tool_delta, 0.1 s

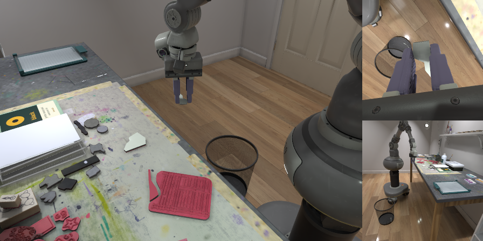R 2 397 667, 0 100 0, -100 0 -9, 23. Camera 1215, -1 58 81, 100 1 0

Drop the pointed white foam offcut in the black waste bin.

R463458528500500487494
